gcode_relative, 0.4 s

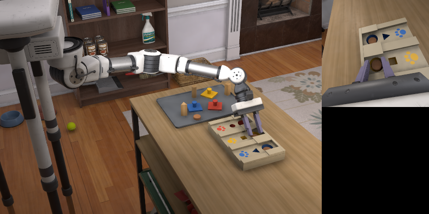R 904 -140 46, 13 -65 -75, -98 -19 0, 33. Base. Camera 374 -1357 966, 12 84 -53, 99 -16 -4

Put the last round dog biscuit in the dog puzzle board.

G91 G1 X-0.4 Y0.6 Z11.4 A0.0 B0.0 C0.2 S33.3
